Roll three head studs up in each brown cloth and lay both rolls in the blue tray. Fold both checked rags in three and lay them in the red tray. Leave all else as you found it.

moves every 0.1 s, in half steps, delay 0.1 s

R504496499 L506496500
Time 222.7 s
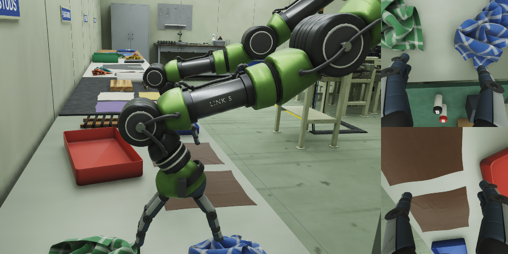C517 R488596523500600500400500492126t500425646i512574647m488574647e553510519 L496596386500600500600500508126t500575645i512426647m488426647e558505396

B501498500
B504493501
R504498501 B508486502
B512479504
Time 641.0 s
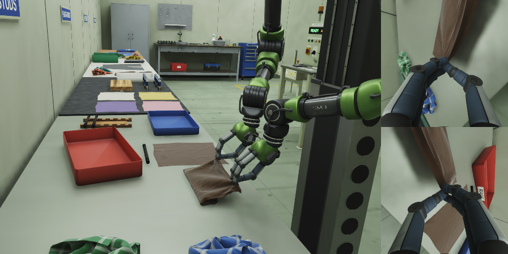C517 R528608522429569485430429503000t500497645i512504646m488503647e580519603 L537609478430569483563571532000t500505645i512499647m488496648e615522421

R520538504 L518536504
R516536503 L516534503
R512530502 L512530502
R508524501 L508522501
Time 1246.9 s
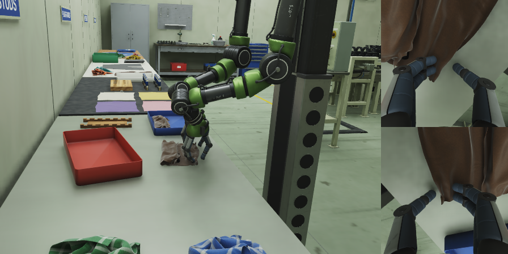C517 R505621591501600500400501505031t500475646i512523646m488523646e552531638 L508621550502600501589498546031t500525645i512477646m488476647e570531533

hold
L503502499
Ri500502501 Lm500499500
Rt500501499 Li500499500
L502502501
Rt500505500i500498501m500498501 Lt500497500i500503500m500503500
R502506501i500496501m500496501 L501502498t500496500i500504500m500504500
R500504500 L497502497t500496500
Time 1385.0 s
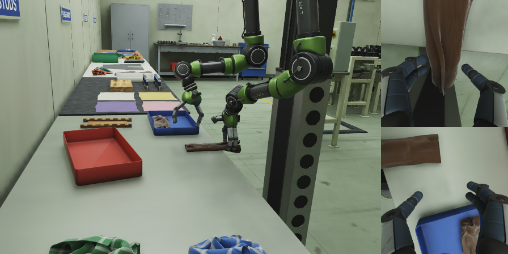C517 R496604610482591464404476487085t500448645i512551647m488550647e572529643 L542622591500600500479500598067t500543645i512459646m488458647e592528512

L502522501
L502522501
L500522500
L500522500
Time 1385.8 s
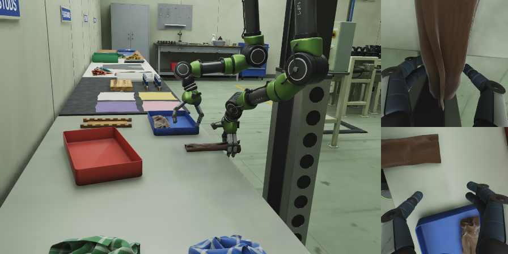C517 R496604610482591464404476487085t500448645i512551647m488550647e572529643 L543629592500600500479500598067t500543645i512459646m488458647e590529515

hold
hold
hold
Lt500491500i500508500m500508500
Lt500488500i500512500m500512500
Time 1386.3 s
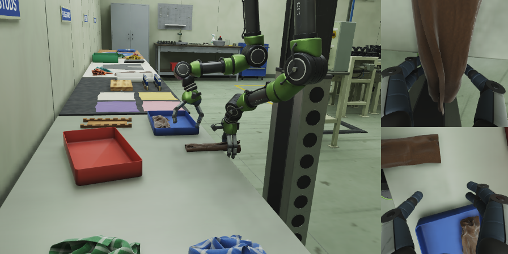C517 R496604610482591464404476487085t500448645i512551647m488550647e572529643 L543630592500600500479500598067t500542645i512459646m488459647e590529515

Lt500488500i500512500m500512500
Lt500488500i500512500m500512500
Lt500489500i500512500m500512500
Lt500489500i500512500m500512500
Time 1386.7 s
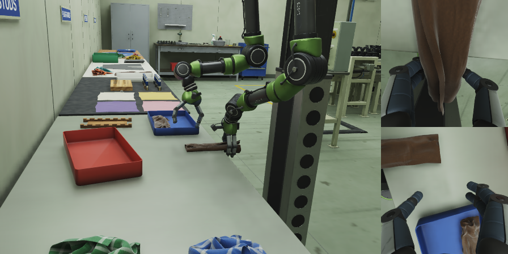C517 R496604610482591464404476487085t500448645i512551647m488550647e572529643 L543630592500600500479500598033t500525645i512475647m488475647e590529515

Lt500489500i500512500m500513500
Lt500497500i500502500m500502500
Lt500491497i500507498m500508497
Lt500484493i500513495m500514495
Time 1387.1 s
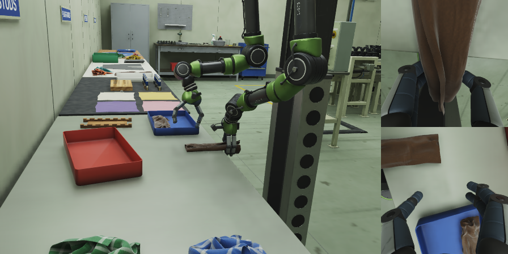C517 R496604610482591464404476487085t500448645i512551647m488550647e572529643 L543630592500600500479500598017t500517645i512483647m488484647e590529515

Lt500479490i500518493m500518493
Lt500485493i500513495
Lt500490496i500510497m500509497
hold
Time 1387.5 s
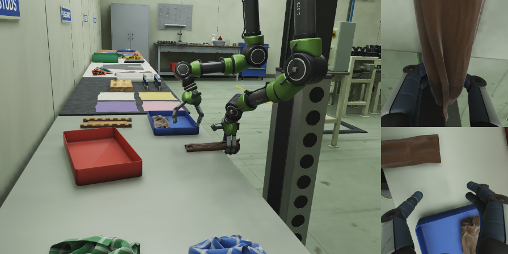C517 R496604610482591464404476487085t500448645i512551647m488550647e572529643 L543630591500600500479500598000t500503640i512496642m488494643e590529515

hold
Lt500493497i500506498m500508497
Lt500495499i500504499m500507498
Lt500497500i500502500m500505499
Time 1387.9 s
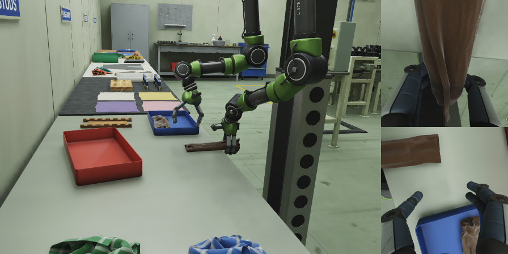C517 R496604610482591464404476487085t500448645i512551647m488550647e572529643 L543630591500600500479500598000t500504641i512496643m488494644e590529515

Lt500499500i500501500m500504499
Lt500500501i500501500m500503499
Lt500502502i500500501m500501500
Lt500503502i500499501m500500501
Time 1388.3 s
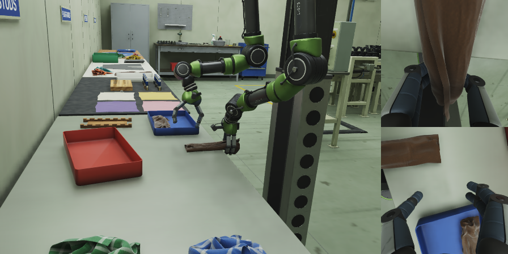C517 R496604610482591464404476487085t500448645i512551647m488550647e572529643 L543630592500600500479500598000t500505642i512494645m488494645e590529515

Li500499501
Lt500502501
Li500499500m500499500
Lt500501501i500499500
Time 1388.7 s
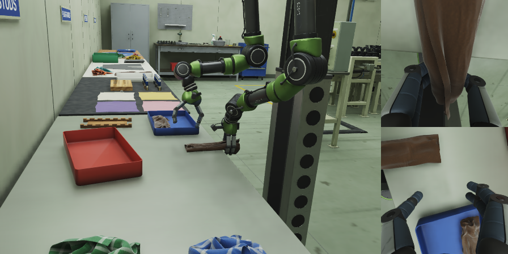C517 R496604610482591464404476487085t500448645i512551647m488550647e572529643 L543630592500600500479500598000t500508644i512493646m488494646e590529515

hold
Lt500501501
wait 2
Li500500501
hold
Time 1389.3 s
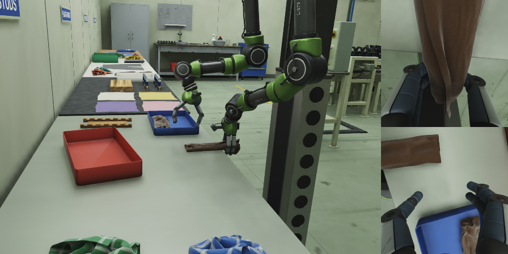C517 R496604610482591464404476487085t500448645i512551647m488550647e572529643 L543630592500600500479500598001t500510646i512491647m488493646e590529515

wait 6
L502498501
L500494500
L500490500
L500484500
L502482501
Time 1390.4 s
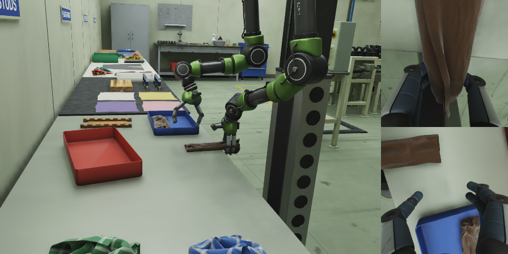C517 R496604610482591464404476487085t500448645i512551647m488550647e572529643 L542629592500600500479500598001t500510646i512491647m488493646e590529515

L502480501
L502480501
L500480500i500502499
L500480500
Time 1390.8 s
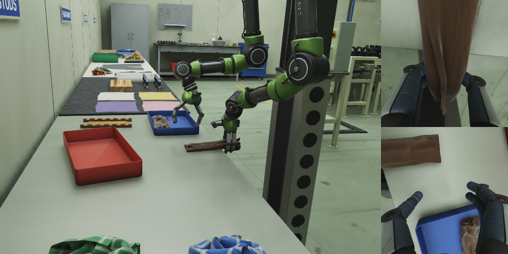C517 R496604610482591464404476487085t500448645i512551647m488550647e572529643 L543626592500600500479500598003t500511646i512489648m488492646e591528514

L500480500
L500482500
L500484500
hold
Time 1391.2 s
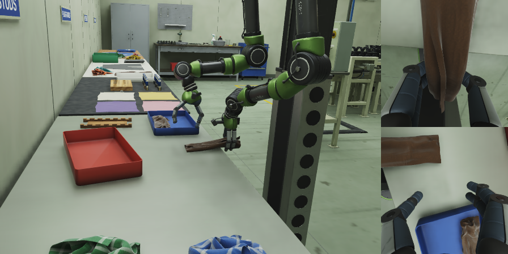C517 R496604610482591464404476487085t500448645i512551647m488550647e572529643 L542624591500600500479500598005t500512646i512489647m488491646e592528513

Lm500501500
L502494501
L502496501
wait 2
L500494500
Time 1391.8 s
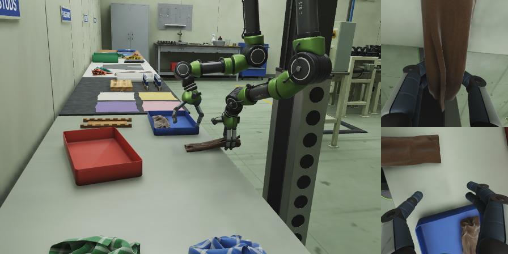C517 R496604610482591464404476487085t500448645i512551647m488550647e572529643 L542623591500600500479500598005t500512646i512489647m488491647e592528513

L500490500
L500484500
L500480500
L498480499
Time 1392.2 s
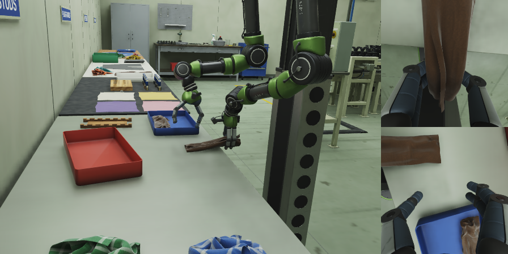C517 R496604610482591464404476487085t500448645i512551647m488550647e572529643 L542622591500600500479500598004t500512646i512489647m488492647e592528512

L499482496500502500500
L502484488499510502500
L504488476499518504500
L506492464498524506500
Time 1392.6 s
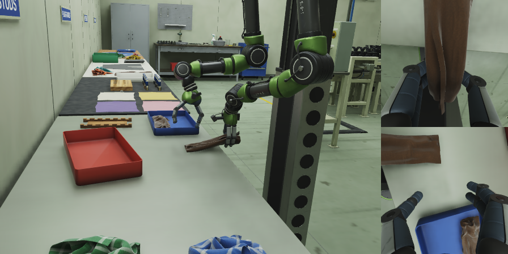C517 R496604610482591464404476487085t500448645i512551647m488550647e572529643 L542619590499600500483500598004t500512646i512489648m488492646e594527511

L506494456500528506500
L506494456499528508500
L504496455499528508500
L502496456501528509500
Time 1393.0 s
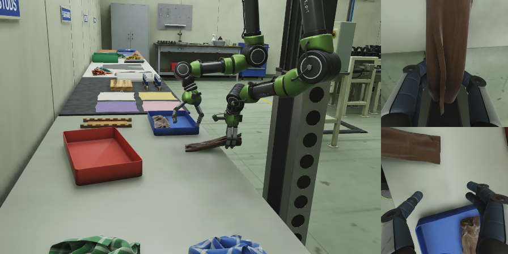C517 R496604610482591464404476487085t500448645i512551647m488550647e572529643 L543619584496600500495500600004t500512646i512488648m488492646e598526509

L500496456501528509500
L499498458501528509500
L497498457499528510500
L495498458499528510500
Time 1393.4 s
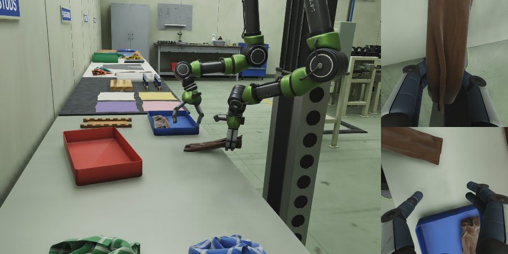C517 R496604610482591464404476487085t500448645i512551647m488550647e572529643 L543619576491600501512500599005t500512646i512488648m488492646e605524509

L492496460499530510500
L492496460501530509500
L490498459501530509500
L488498460501530509500
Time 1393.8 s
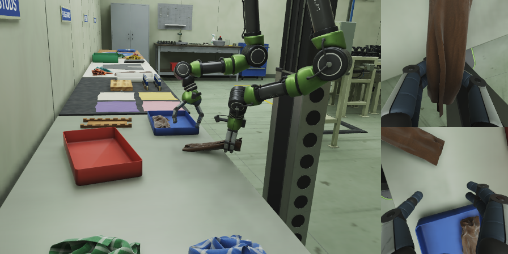C517 R496604610482591464404476487085t500448645i512551647m488550647e572529643 L541618570486599503528501596005t500512646i512488648m488492646e610523513

L487498462501530509500
L485496463501532511500
L483496463501532511500
L480496464503530511500
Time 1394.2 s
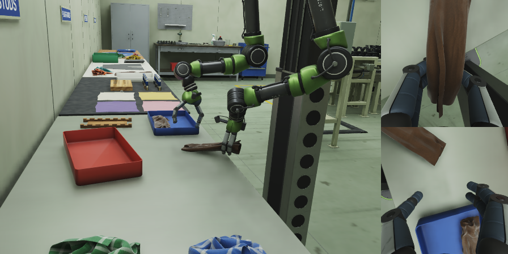C517 R496604610482591464404476487085t500448645i512551647m488550647e572529643 L539618565482598506541502591005t500512646i512488648m488492646e613523518

L480498466503530509500
L480498466503530509500
L477498467503530509500
L477498467503530509500
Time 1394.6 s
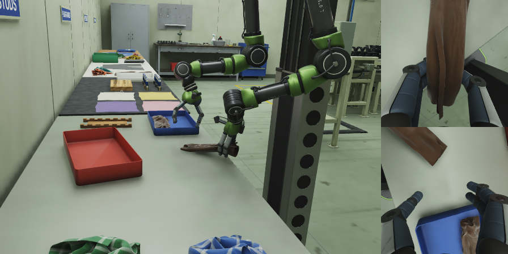C517 R496604610482591464404476487085t500448645i512551647m488550647e572529643 L536618559478597511555503583005t500512646i512488648m488492646e613524525

L475498467503530509500
L473496468504532508500
L472496470504532508500
L470496471504530508500
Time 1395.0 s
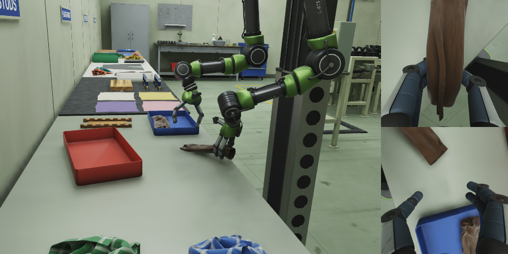C517 R496604610482591464404476487085t500448645i512551647m488550647e572529643 L531618554476596517568504573005t500512646i512488648m488492646e610525531

L471498474504530508500
L468498475504530508500
L468498475506532506500
L468498477506532506500
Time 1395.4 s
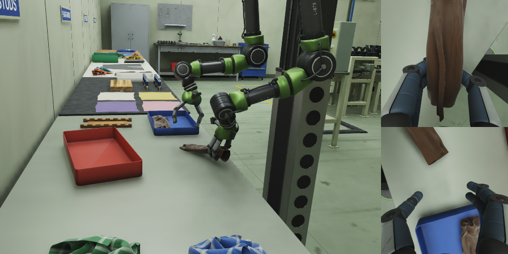C517 R496604610482591464404476487085t500448645i512551647m488550647e572529643 L526618550476594524580505559005t500512646i512488648m488492646e603528535

L467496479506530506500
L465496480506530506500
L464496482504530506500
L463498484506532506500
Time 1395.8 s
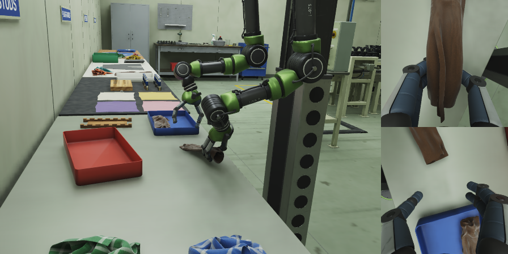C517 R496604610482591464404476487085t500448645i512551647m488550647e572529643 L520618547477592532589506545005t500512646i512488648m488492646e595530535

L463498484506532506500
L463496486507530504500
L465496486507530504500
L470496490505526504500
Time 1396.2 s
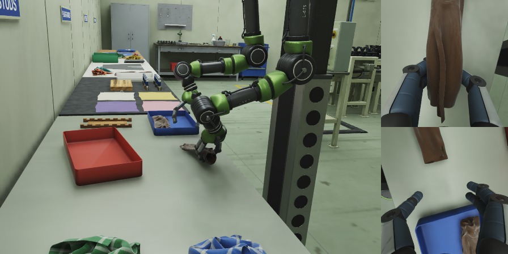C517 R496604610482591464404476487085t500448645i512551647m488550647e572529643 L515618545480590538594507532005t500512646i512488648m488492646e588531534

L475496494505522504500
L484496497
hold
hold
